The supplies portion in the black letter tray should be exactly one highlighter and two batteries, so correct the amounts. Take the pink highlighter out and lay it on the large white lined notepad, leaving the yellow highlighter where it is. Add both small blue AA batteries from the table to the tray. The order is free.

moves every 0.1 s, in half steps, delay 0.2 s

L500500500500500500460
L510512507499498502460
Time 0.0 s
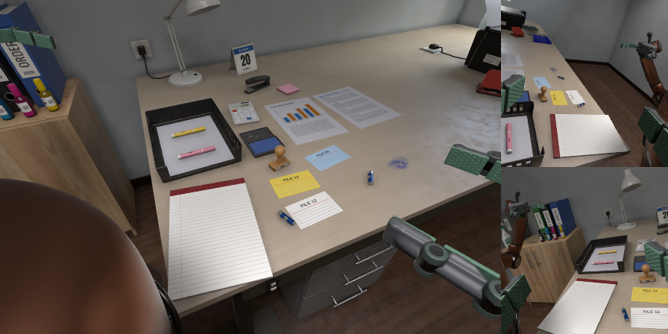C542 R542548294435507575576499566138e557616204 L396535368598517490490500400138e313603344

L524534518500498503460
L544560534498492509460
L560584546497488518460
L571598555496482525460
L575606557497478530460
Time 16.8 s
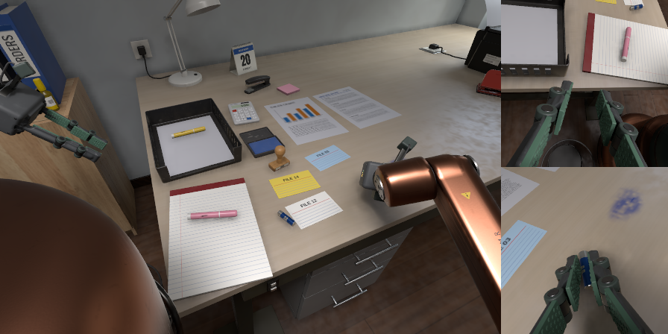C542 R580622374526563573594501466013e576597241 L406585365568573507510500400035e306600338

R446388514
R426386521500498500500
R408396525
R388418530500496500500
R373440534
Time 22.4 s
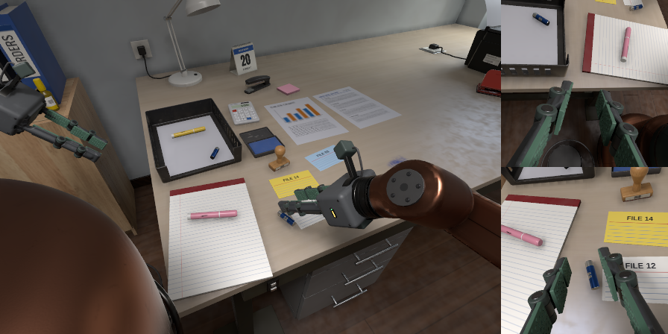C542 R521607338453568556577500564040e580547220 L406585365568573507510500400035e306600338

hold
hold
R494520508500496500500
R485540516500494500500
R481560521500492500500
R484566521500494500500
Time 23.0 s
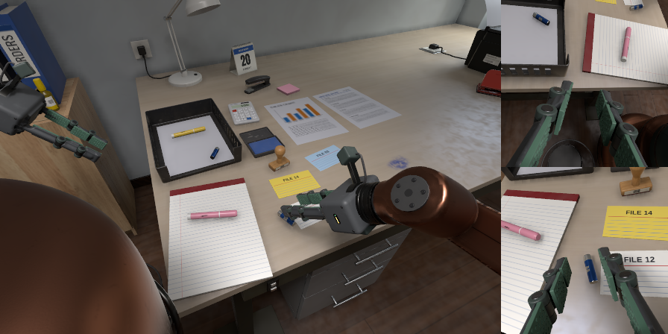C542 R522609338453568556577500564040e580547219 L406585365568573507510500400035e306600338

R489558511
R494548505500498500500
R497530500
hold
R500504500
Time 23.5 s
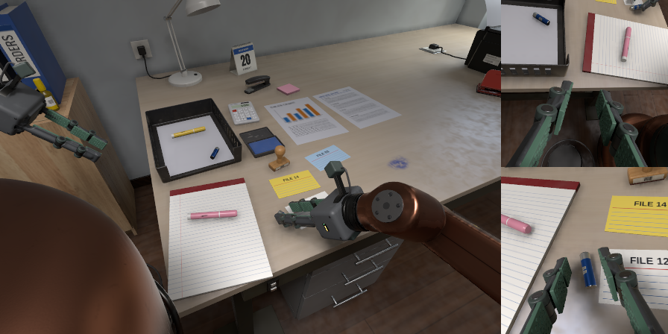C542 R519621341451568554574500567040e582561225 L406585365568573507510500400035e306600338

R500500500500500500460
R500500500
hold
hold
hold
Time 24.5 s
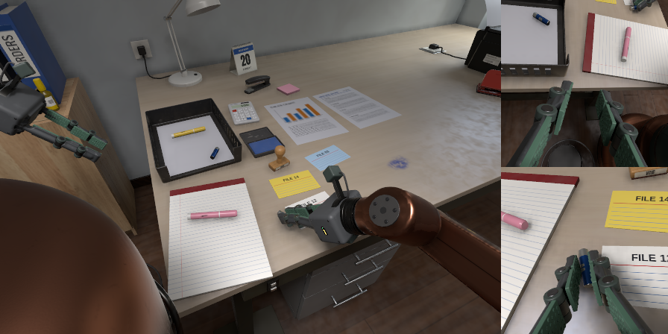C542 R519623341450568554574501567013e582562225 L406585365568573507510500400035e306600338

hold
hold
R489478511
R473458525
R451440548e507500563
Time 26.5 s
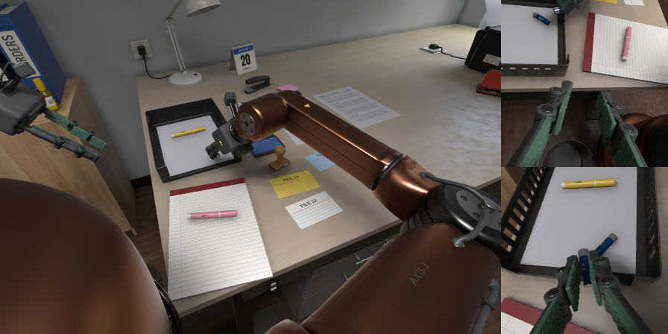C542 R469610394452569554575501566013e564573295 L406585365568573507510500400035e306600338

R435546569
R451552551502502501500
R469548534
R481540521
R491526511
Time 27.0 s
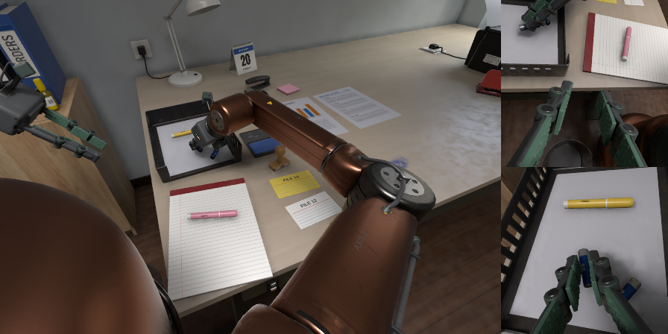C542 R454617409452569555575500566013e549577311 L406585365568573507510500400035e306600338

hold
hold
hold
hold
R501500498500500500519
R501496498
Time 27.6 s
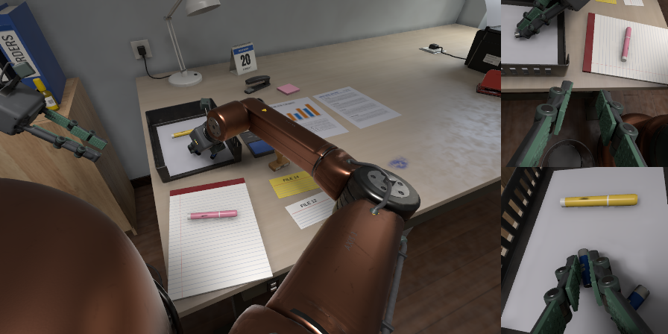C542 R452622411452568555576500565013e546581313 L406585365568573507510500400035e306600338

R504478495
R507454490
R515426481
R522408474
R530402465
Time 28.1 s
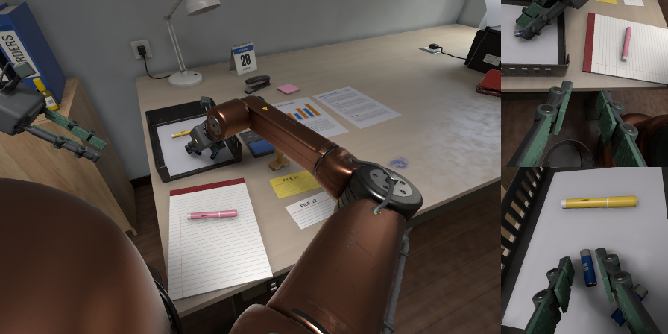C542 R452619410452568555576500565032e546579313 L406585365568573507510500400035e306600338

R533406460
R534418458
R532434462
R522456474
hold
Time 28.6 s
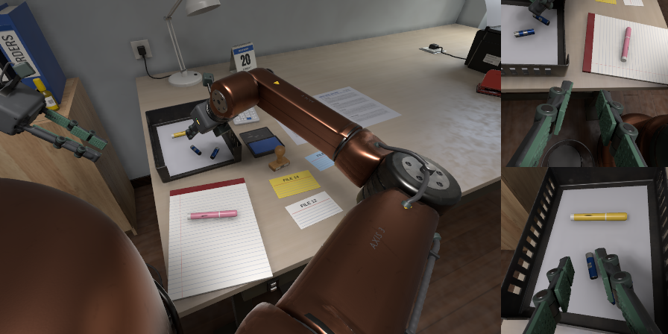C542 R458601403452568556576500565032e553570309 L406585365568573507510500400035e306600338

hold
hold
hold
hold
hold
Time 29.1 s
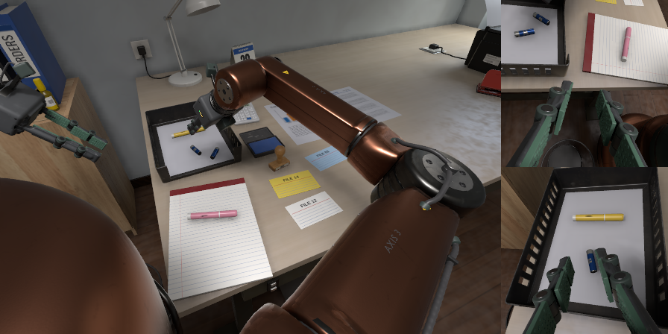C542 R461595400452568555576500565032e556567307 L406585365568573507510500400035e306600338

hold
hold
hold
hold
hold
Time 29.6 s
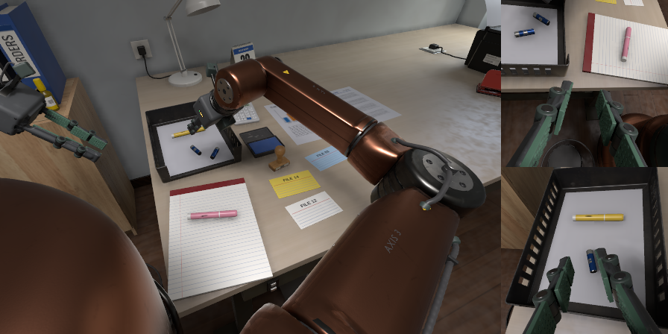C542 R461595400452568555576500565032e556567307 L406585365568573507510500400035e306600338

hold
hold
hold
hold
hold
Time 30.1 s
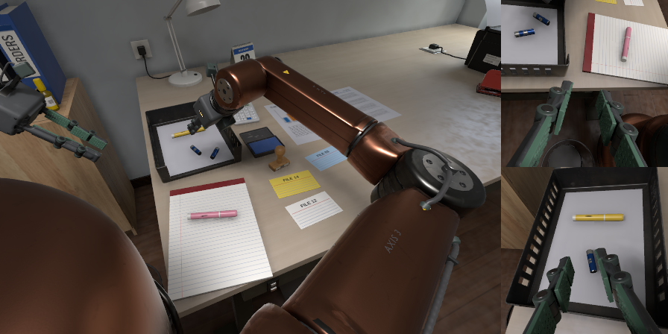C542 R461595400452568555576500565032e556567307 L406585365568573507510500400035e306600338

done
